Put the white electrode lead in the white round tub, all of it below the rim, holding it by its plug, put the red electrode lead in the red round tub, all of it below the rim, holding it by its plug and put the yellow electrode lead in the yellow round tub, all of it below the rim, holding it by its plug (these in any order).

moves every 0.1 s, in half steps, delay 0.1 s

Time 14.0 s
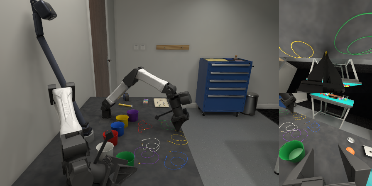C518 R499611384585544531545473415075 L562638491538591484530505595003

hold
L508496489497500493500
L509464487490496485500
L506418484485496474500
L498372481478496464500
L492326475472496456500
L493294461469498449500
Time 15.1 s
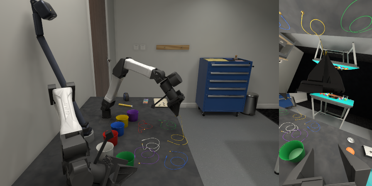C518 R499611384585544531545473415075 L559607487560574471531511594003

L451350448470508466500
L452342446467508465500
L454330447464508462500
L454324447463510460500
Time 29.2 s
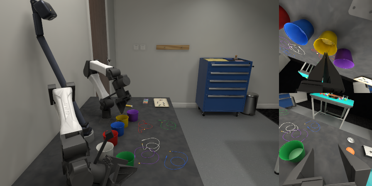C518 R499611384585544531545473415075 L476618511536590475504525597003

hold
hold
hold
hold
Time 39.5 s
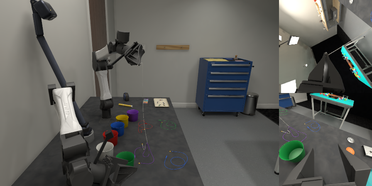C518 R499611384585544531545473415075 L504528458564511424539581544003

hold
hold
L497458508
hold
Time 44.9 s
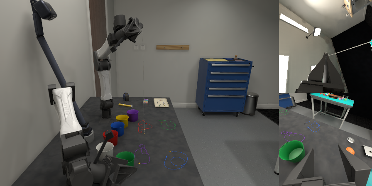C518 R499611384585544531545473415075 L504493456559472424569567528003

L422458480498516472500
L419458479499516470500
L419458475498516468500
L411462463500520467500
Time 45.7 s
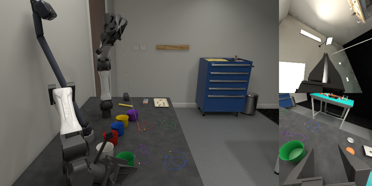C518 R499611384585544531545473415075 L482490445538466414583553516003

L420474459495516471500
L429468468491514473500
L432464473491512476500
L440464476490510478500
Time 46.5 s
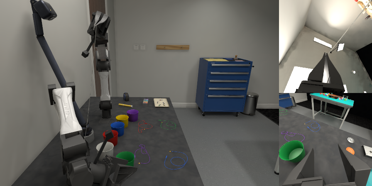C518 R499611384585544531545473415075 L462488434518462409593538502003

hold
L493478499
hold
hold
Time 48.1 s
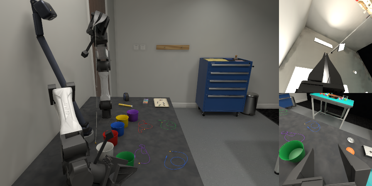C518 R499611384585544531545473415075 L461488434517462409593536502003

hold
hold
hold
hold
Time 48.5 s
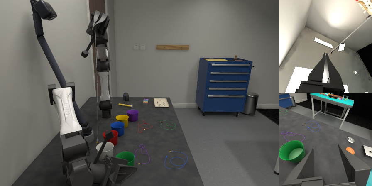C518 R499611384585544531545473415075 L461488434517462409593536502003

hold
hold
hold
hold
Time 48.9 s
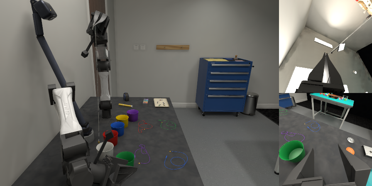C518 R499611384585544531545473415075 L461488434517462409593536502003

hold
hold
hold
hold
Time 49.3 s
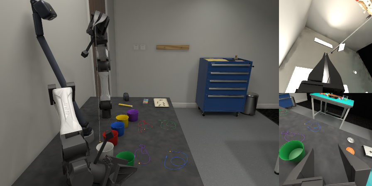C518 R499611384585544531545473415075 L461488434517462409593536502003

hold
hold
hold
hold
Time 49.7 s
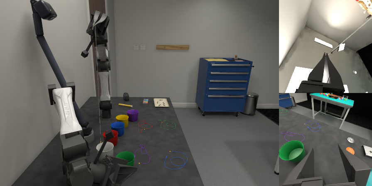C518 R499611384585544531545473415075 L461488434517462409593536502003

hold
hold
hold
hold
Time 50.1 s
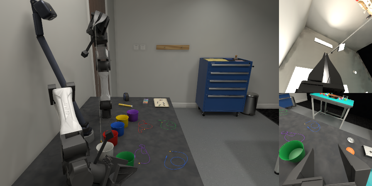C518 R499611384585544531545473415075 L461488434517462409593536502003

hold
hold
hold
hold
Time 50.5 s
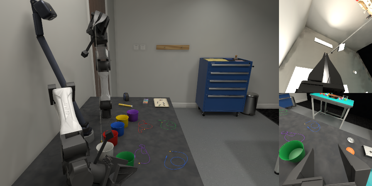C518 R499611384585544531545473415075 L461488434517462409593536502003

hold
hold
hold
L495504503502500495500
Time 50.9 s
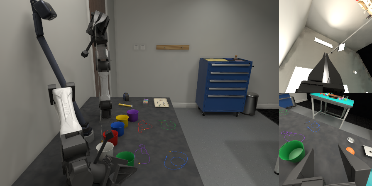C518 R499611384585544531545473415075 L461488434517462409593536502003

L494528505511500495500
L496554511520498495500
L501578515530498497500
L503592521536496496500
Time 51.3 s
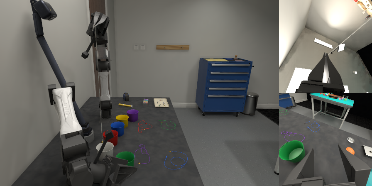C518 R499611384585544531545473415075 L461491433516464408594535503003

L507592523536496496500
L509590522536496496500
L510592522536496496500
L510596517536496496500
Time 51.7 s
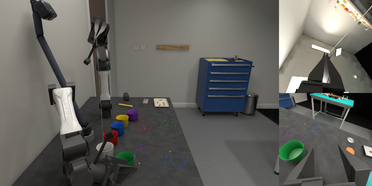C518 R499611384585544531545473415075 L461501435517477404594534509003

L510600517535496494500
L508602516535496494500
L506600517535498494500
L506596517535498494500
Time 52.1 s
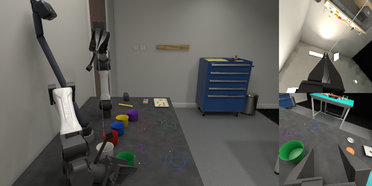C518 R499611384585544531545473415075 L462512436518488402594532513003

L504594518535500494500
L502594519535500494500
L500598518535500494500
L499604516538502495500
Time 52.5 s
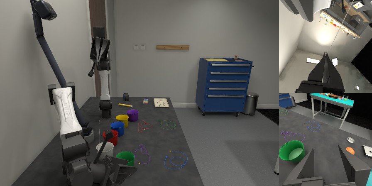C518 R499611384585544531545473415075 L462525436518503402594528518003

L497610512539502494500
L499618507542504495500
L500626500544504494500
L503636496547504495500
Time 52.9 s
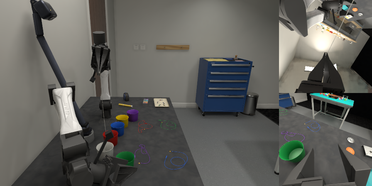C518 R499611384585544531545473415075 L461537436517517403595524521003

L502644495549504496500
L504650498549504496500
L504650503551506495500
L503644510549506496500
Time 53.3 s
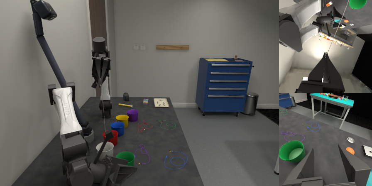C518 R499611384585544531545473415075 L462549435516530406595520522003

L501636511547508495500
L499638512547508497500
L498642514549508496500
L498646514552510497500
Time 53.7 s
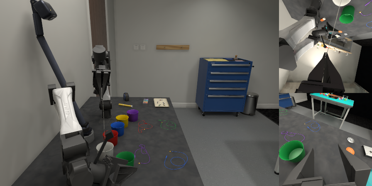C518 R499611384585544531545473415075 L462566435514547413596514524003

L496648515554510496500
L497652517554512496500
L496654515554512496500
L498652510554514496500
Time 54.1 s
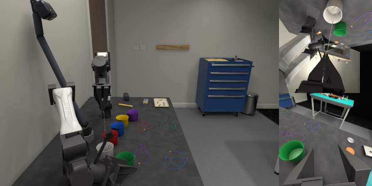C518 R499611384585544531545473415075 L462582435512563423597509523003

L498646501552514497500
L498640496550514498500
L498628492548514499500
L497604490539514499500
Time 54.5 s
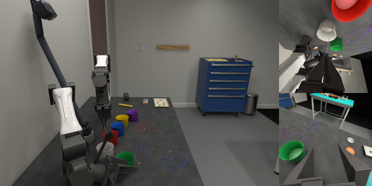C518 R499611384585544531545473415075 L462603435509579439598504520003

L497580488530512499500
L497562493523512498500
L495548498520510499500
L495530498
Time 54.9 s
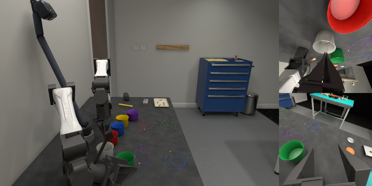C518 R499611384585544531545473415075 L462616433507587451599502517003

hold
hold
hold
hold
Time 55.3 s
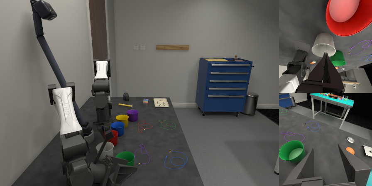C518 R499611384585544531545473415075 L463618433507588454599501516003

hold
hold
hold
hold
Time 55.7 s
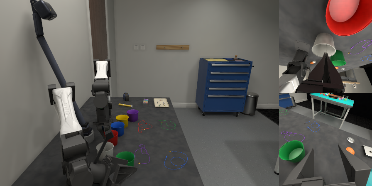C518 R499611384585544531545473415075 L463618433507588454599501516003

hold
hold
hold
hold
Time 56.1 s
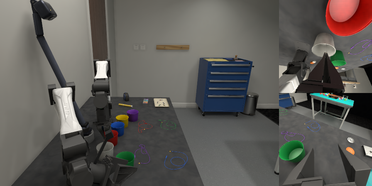C518 R499611384585544531545473415075 L463618433507588454599501516003

hold
hold
hold
hold
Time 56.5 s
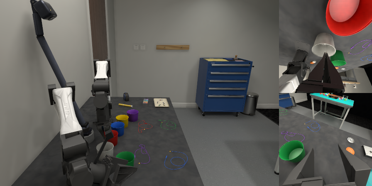C518 R499611384585544531545473415075 L463618433507588454599501516003

hold
hold
hold
hold
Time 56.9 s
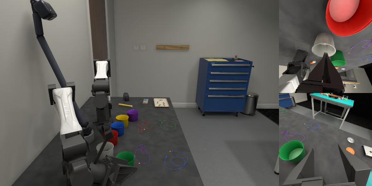C518 R499611384585544531545473415075 L463618433507588454599501516003

hold
hold
L490520494506506499500
L489534490511506499500
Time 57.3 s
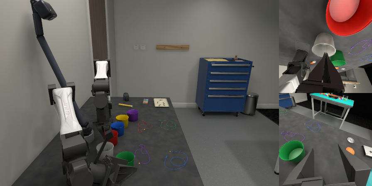C518 R499611384585544531545473415075 L462618433507588454599501516003

L487550486513508500500
L487562486516508501500
L491560491516506501500
L493548495514506502510
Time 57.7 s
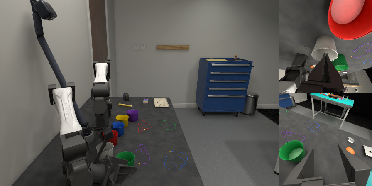C518 R499611384585544531545473415075 L461624432505591458599501515003

L495530494
L495516494
hold
hold
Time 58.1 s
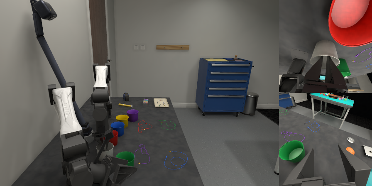C518 R499611384585544531545473415075 L461628431505592461599501514013

hold
hold
hold
L496482502499504498503
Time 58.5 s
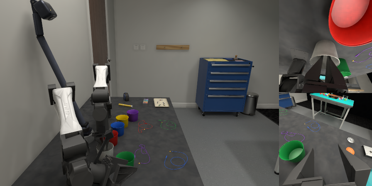C518 R499611384585544531545473415075 L461628431505592461599501514013

L500456509492506497500
L509418518480506494500
L521380530470508492500
L538360555462508490500
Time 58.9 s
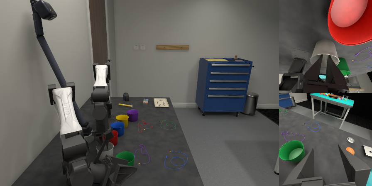C518 R499611384585544531545473415075 L462626432505591460599501514016

L553364568460508486500
L572398590466502485500
L580438606477498484500
L578470616484494485500
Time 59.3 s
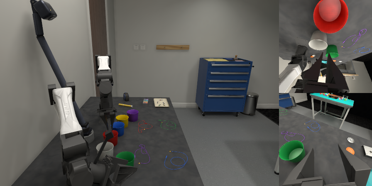C518 R499611384585544531545473415075 L468608442510583446599498514016

L576486621487490486500
L576496621489486486500
L578500620489482486500
L580508619491478486500
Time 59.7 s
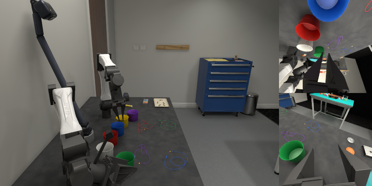C518 R499611384585544531545473415075 L481605463521580444597492524016

L581516621494476487500
L580522619499472489500
L578526616503470492500
L579536613506468495500
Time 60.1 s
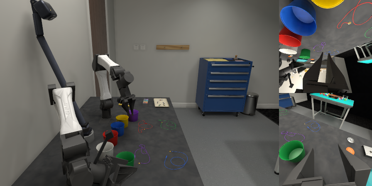C518 R499611384585544531545473415075 L493608483533579449591488540016

L581548612509468500500
L582562614511468504500
L581570612513468509500
L569578598512472512500
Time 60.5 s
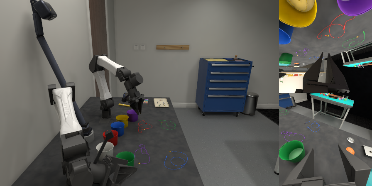C518 R499611384585544531545473415075 L504613499542581459582486556016

L557582581512478516500
L537578558508486516500
L525568537504492513500
L515554517503498510500
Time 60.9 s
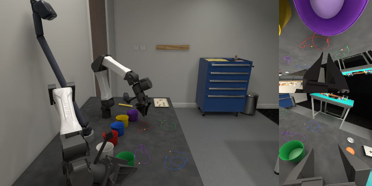C518 R499611384585544531545473415075 L513624514541587473572487568016

L507540505
L504528500500502504500
L504518498
hold
